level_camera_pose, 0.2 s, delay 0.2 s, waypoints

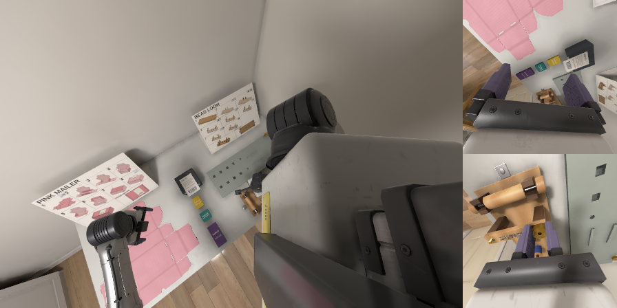R 127 865 129, 0 100 0, -48 0 88, 22. L -337 647 -37, 0 100 0, 7 0 100, 94. Base. Head -86 69. Camera 976, 0 93 36, 100 0 0
R532716282500600500452500588022 L416662241500600500507500600094 B500500500 E500500

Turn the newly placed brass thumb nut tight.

R532716282500600500454500589033 E501500
